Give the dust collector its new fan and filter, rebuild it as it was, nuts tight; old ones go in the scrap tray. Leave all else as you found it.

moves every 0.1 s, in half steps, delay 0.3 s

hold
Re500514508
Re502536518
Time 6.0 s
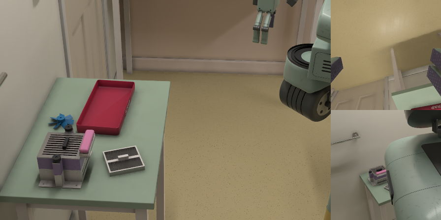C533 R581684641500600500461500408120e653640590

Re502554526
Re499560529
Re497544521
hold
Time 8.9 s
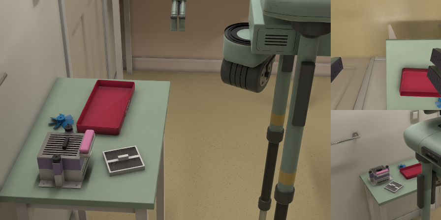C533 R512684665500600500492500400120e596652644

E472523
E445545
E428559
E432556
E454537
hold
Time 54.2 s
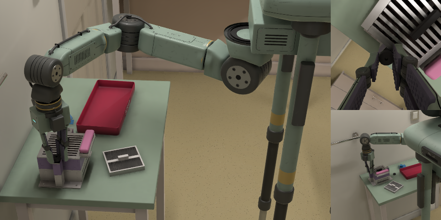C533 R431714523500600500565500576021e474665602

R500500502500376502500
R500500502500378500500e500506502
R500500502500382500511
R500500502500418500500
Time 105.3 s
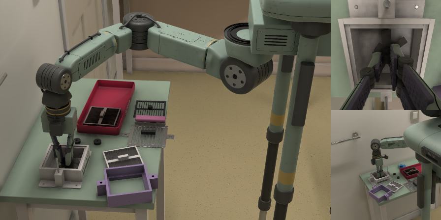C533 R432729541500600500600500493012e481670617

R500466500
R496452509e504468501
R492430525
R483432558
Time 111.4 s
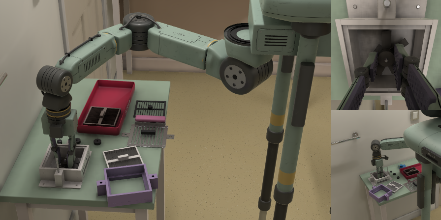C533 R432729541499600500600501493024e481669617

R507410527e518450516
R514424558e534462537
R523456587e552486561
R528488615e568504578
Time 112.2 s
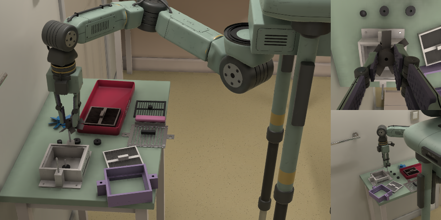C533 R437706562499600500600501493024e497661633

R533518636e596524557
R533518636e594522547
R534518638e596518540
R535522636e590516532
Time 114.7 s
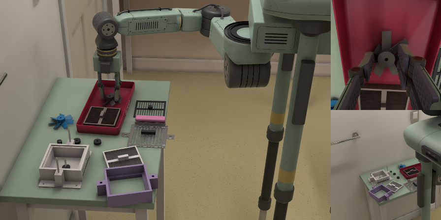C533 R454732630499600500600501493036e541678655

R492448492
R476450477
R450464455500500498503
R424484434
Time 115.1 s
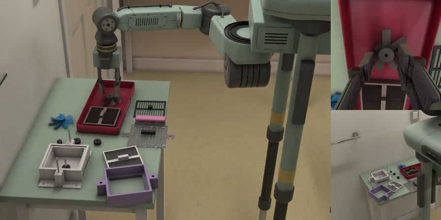C533 R454727630499600500600501493036e541677655

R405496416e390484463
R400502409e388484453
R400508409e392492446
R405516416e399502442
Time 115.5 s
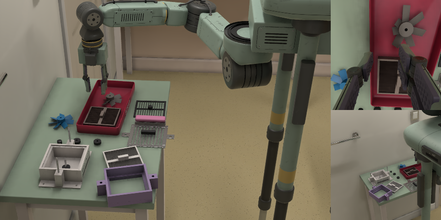C533 R440721617500600500600500493039e523672650

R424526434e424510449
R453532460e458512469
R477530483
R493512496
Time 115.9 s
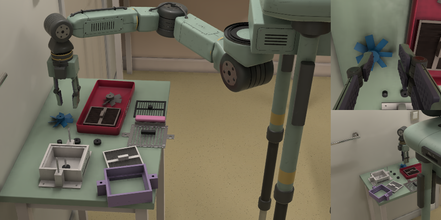C533 R423723602501600500600499493039e506671641

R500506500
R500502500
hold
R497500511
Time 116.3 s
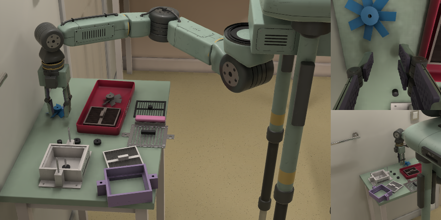C533 R419727598500600500600500493039e500673637

R491500529
R486500545
R485500549
R485500549
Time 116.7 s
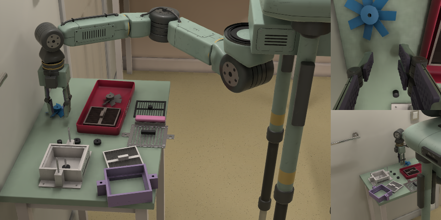C533 R418727599500600500600500493039e500673637

R483502549
R487502538
R493500520
hold
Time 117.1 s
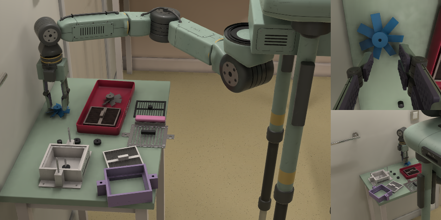C533 R415727609500600500600500493039e500674637

hold
hold
R499510502e502498500
R497518505e500502502
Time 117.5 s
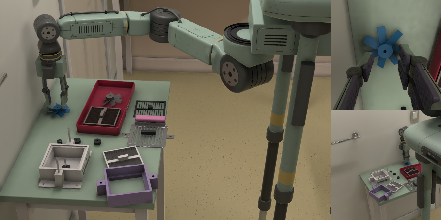C533 R413728613500600500600500493039e500674637

R497522505e500506500
R498522500
R500518498
R500512498500500502479
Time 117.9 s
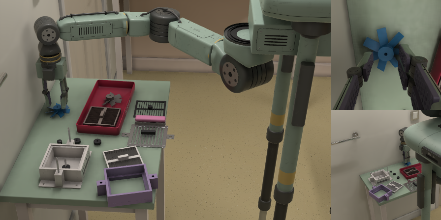C533 R413730614500600500600500493039e500674637

R500504500
R500502502500500500500
hold
R500500500
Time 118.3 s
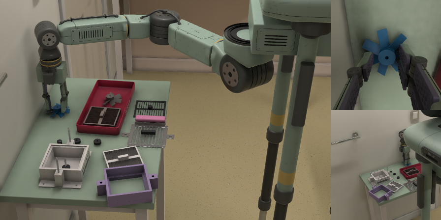C533 R413733614499600500600501493034e500676638

hold
hold
R500500500500500500492
R500498500
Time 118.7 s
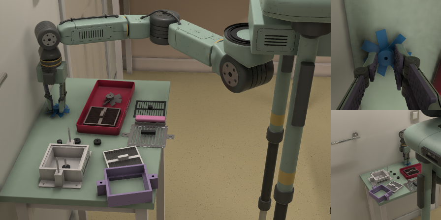C533 R413733614500600500600500493024e500676637

R500490500
R501478498
R504452491
R505428478
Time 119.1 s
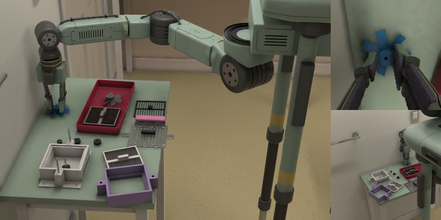C533 R413732614500600500600500493024e500676637

R512422450e497458495
R521428419e494460491
R528450394e484474485
R530464377e479484480
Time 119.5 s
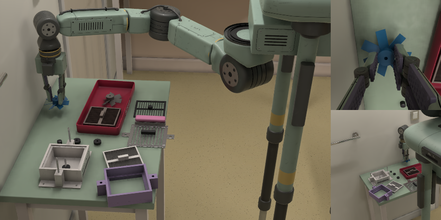C533 R414722611499600500600501493024e500672637

R533474373e473482474
R533476373e467482467
R533474375e461484460
R534472370e461482456
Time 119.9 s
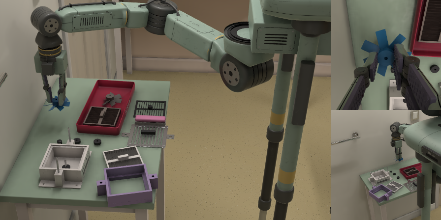C533 R420712588499600501600501493024e497666635

R533478375e460486452
R530486379e459490448
R525510399e464502455
R518538423e474514467
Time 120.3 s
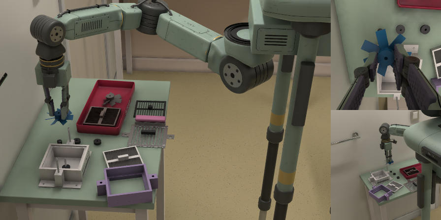C533 R427706562499600501600501493024e490662627

R513568452e484530483
R508582473e490540494
R502572489e496538501
R499548496e498522500
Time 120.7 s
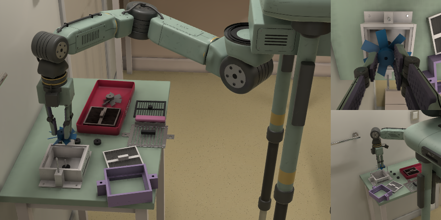C533 R432710543500600501600500493024e482662617

R500522500e500510502
hold
hold
hold
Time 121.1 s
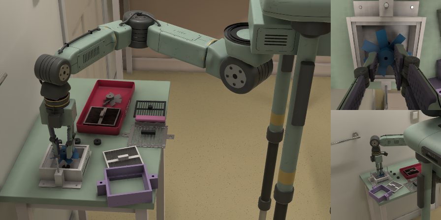C533 R432723541500600500600500493024e481668616

R499502502
R499504502
R500508500
R500510500
R500510500
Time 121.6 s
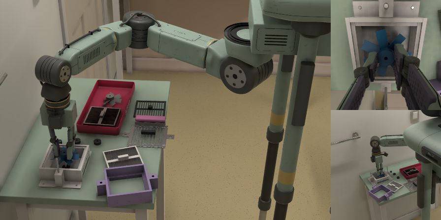C533 R432724541500600500600500493024e481669617

R500510500
hold
hold
R500508500
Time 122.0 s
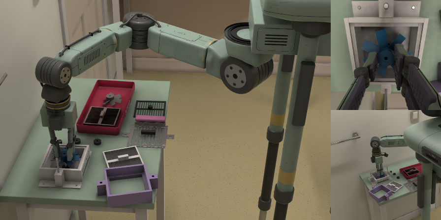C533 R432725541499600500600501493024e481669617

R500504500
R498504500
R496504501
hold
R498502499
R500502498
R501502498
R504502499
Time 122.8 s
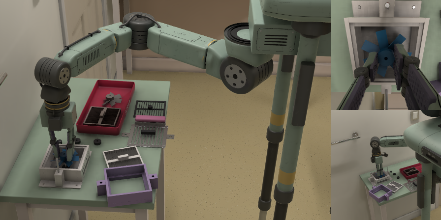C533 R432725541500600500600500493024e481670616

R504500501
R503500503
hold
R501500506
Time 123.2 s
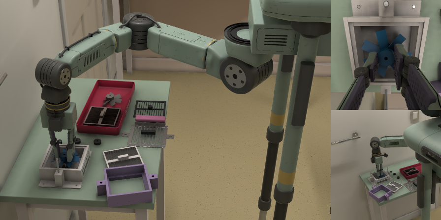C533 R432725541500600500600500493024e481670616

R499500504
R497500503
R496500501
R498500500500500500504
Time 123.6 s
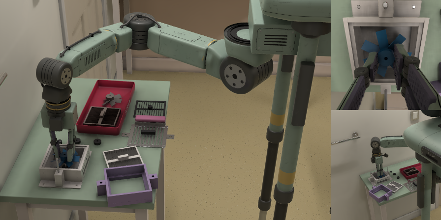C533 R432725541499600500600501493024e481670617

R500502500
R502504500
R500506500
R500504500
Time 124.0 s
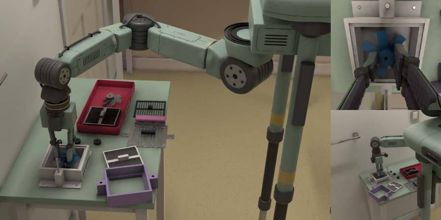C533 R432725541500600500600500493024e481670617

hold
hold
R500508500
R498516500
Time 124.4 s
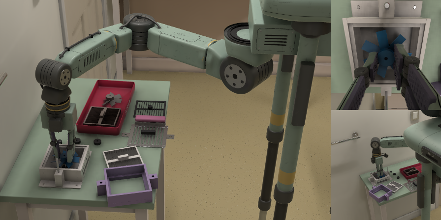C533 R432726541500600500600500493024e481671617

R498520500
R498520500
R499518502
R499514502500500500512
